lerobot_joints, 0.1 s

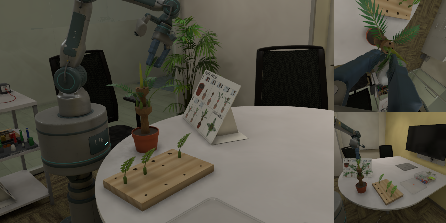R joints -21 13 98 -17 93 -124, 427 76 391, -27 -41 -87, -46 -74 49, 26. Torso joints 145. Base. Camera 1189 -1202 652, -45 84 -31, 89 46 -5
{"j1.pos": -20.9, "j2.pos": 12.9, "j3.pos": 98.2, "j4.pos": -16.6, "j5.pos": 92.9, "j6.pos": -124.1, "grip.pos": 29, "t1.pos": 144.7, "forward.pos": 0.0, "left.pos": 0.0, "turn_left.pos": 0.0}

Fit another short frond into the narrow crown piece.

{"j1.pos": -21.9, "j2.pos": 14.0, "j3.pos": 92.4, "j4.pos": -16.3, "j5.pos": 97.8, "j6.pos": -124.5, "grip.pos": 29, "t1.pos": 144.7, "forward.pos": 0.3, "left.pos": 0.0, "turn_left.pos": 0.0}
